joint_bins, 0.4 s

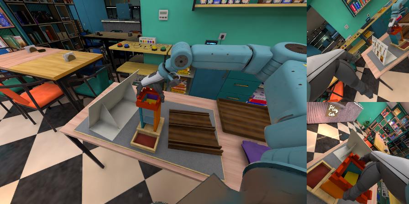R joints 119 61 -103 117 91 -53 13, 497 -200 1007, 1 -1 -100, 72 70 1, 96, tips 15 -12 122, 21 108 123, 4 100 126. L joints 135 36 -58 19 89 -112 -46, 540 412 1304, 4 -10 -99, -70 71 -10, 96, tips 15 12 123, 21 -106 124, 4 -106 125. Torso joints 254. Base. Head -28 42. Camera 164 -39 1315, 66 -35 -67, -47 -88 0

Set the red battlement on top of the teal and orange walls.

128 128 128 128 128 128 128 255 128 123 126 128 135 125 128 134 128 128 128 128 128 128 128 128 255 128 128 128 128 128 128 128 128 128 128 128 128 128 128 128
